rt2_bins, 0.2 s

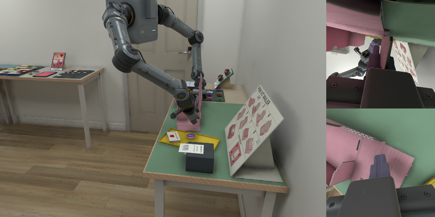R 445 -136 40, 4 62 -79, 75 -54 -38, 0. L 373 145 39, 27 -88 -39, 96 29 0, 7. Base. Camera 846 -1294 605, -42 83 -37, 89 45 -1

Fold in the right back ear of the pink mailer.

0 155 135 126 138 142 105 254 128 128 128 128 128 128 255 128 128 128
